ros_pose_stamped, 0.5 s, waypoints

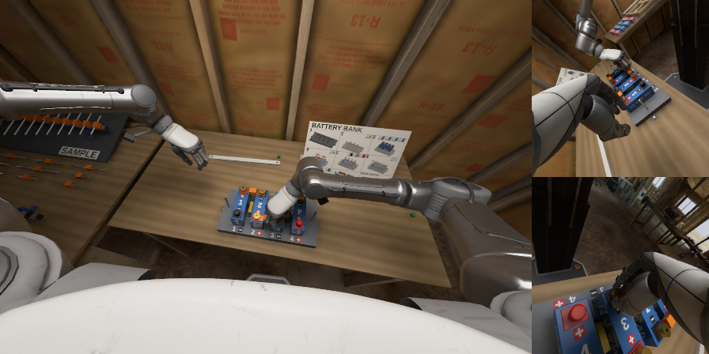R 378 -19 127, 1 0 -100, -60 80 -1, 15, tips 16 34 134, 26 64 134, 7 66 135, -11 45 62. L 505 298 263, 0 -1 -100, 20 98 0, 28, tips 15 -28 134, 26 -72 135, 7 -73 135, -11 -44 71. Base. Head 5 55. Camera 127 6 762, 57 5 -82, 9 -100 0
right_pose: {position: {x: 0.3781, y: -0.0187, z: 0.1270}, orientation: {x: -0.315, y: 0.949, z: -0.002, w: 0.002}}
right_gripper: {position: 0.0151}
right_thumb: {thumb_x: 0.0159, thumb_y: 0.0341, thumb_z: 0.1337}
right_index: {index_x: 0.0263, index_y: 0.0644, index_z: 0.1341}
right_middle: {middle_x: 0.0073, middle_y: 0.0663, middle_z: 0.1349}
right_ring: {ring_x: -0.0107, ring_y: 0.0447, ring_z: 0.0623}
left_pose: {position: {x: 0.5049, y: 0.2980, z: 0.2634}, orientation: {x: 0.099, y: 0.995, z: -0.002, w: 0.001}}
left_gripper: {position: 0.0281}
left_thumb: {thumb_x: 0.0149, thumb_y: -0.0283, thumb_z: 0.1344}
left_index: {index_x: 0.0256, index_y: -0.0724, index_z: 0.1351}
left_middle: {middle_x: 0.0069, middle_y: -0.0728, middle_z: 0.1352}
left_ring: {ring_x: -0.0108, ring_y: -0.0438, ring_z: 0.0708}
base: {forward: 0.0000, left: 0.0000, turn_left: 0.000}
head: {pan: 0.093, tilt: 0.961}

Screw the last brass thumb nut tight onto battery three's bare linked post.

right_pose: {position: {x: 0.3783, y: -0.0158, z: 0.1255}, orientation: {x: 0.213, y: 0.977, z: -0.003, w: 0.000}}
right_gripper: {position: 0.0002}
right_thumb: {thumb_x: 0.0188, thumb_y: 0.0620, thumb_z: 0.1230}
right_index: {index_x: 0.0237, index_y: 0.0547, index_z: 0.1311}
right_middle: {middle_x: 0.0058, middle_y: 0.0543, middle_z: 0.1298}
right_ring: {ring_x: -0.0108, ring_y: 0.0466, ring_z: 0.0604}
left_pose: {position: {x: 0.5056, y: 0.2994, z: 0.2626}, orientation: {x: 0.099, y: 0.995, z: -0.002, w: 0.001}}
left_gripper: {position: 0.0283}
left_thumb: {thumb_x: 0.0145, thumb_y: -0.0279, thumb_z: 0.1336}
left_index: {index_x: 0.0256, index_y: -0.0725, index_z: 0.1351}
left_middle: {middle_x: 0.0064, middle_y: -0.0729, middle_z: 0.1349}
left_ring: {ring_x: -0.0107, ring_y: -0.0437, ring_z: 0.0702}
base: {forward: -0.0001, left: 0.0002, turn_left: 0.001}
head: {pan: 0.095, tilt: 0.961}
